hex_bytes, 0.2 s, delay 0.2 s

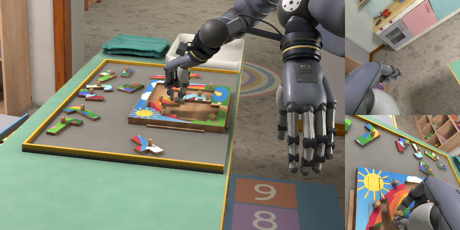R 35 520 1459, 1 100 2, -74 0 67, 1, tips 15 35 124, 16 59 125, 6 43 70, -10 40 63, -21 39 57. L 200 364 807, 0 100 0, -2 0 100, 96, tips 15 12 123, 21 -106 124, 4 -106 125, -13 -107 122, -28 -104 102. Base. Camera 595, 2 37 93, 100 -5 0

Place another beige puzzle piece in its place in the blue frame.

7F58028547DB807806FFF800800800800800800800800800800800800800800800800800800800800800000800800800800800800800800800800800800800800800800800800
